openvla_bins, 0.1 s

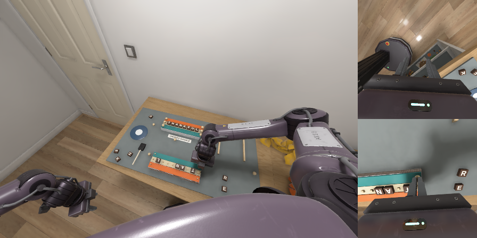R 120 262 699, 0 64 77, 96 22 -18, 3. L -385 372 559, -1 65 76, -35 -71 61, 47. Base. Head -14 50. Camera 1578, 0 -64 -77

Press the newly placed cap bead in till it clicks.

129 122 122 128 128 128 15 128 128 128 128 128 128 109 128 128 128 128 128
